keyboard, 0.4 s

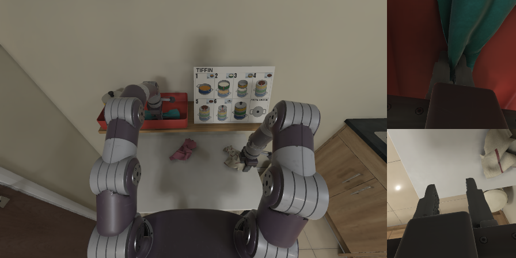R 277 719 374, 1 100 0, 0 0 100, 40. L -194 577 613, -1 97 23, 0 -23 97, 11. Base. Head 0 48. Camera 953, 0 74 67, 100 0 0

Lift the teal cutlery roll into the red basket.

L> f3 s16 k4 x3
